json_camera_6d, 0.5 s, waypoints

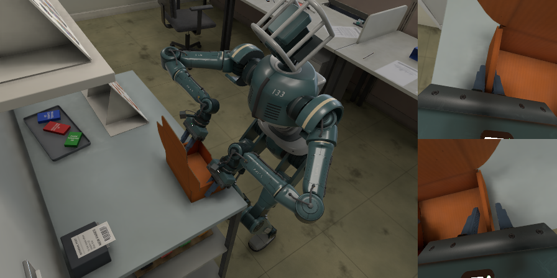R -104 29 1284, -52 77 37, -49 -63 61, 35. L -8 200 1165, -55 76 36, -49 -64 59, 10. Base. Camera 983, 7 -72 -70
{"right": {"position": [-0.104, 0.029, 1.284], "rotation": [-0.699, -0.134, -0.703, -0.490, -0.626, 0.607], "gripper": 0.035}, "left": {"position": [-0.008, 0.200, 1.165], "rotation": [-0.675, -0.150, -0.722, -0.492, -0.638, 0.592], "gripper": 0.010}, "base": [0.000, 0.000, 0.000]}

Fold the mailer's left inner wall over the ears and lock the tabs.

{"right": {"position": [-0.105, -0.020, 1.253], "rotation": [-0.863, -0.113, -0.492, -0.353, -0.562, 0.748], "gripper": 0.050}, "left": {"position": [-0.009, 0.219, 1.183], "rotation": [-0.693, -0.128, -0.710, -0.492, -0.635, 0.595], "gripper": 0.008}, "base": [0.000, 0.000, 0.000]}
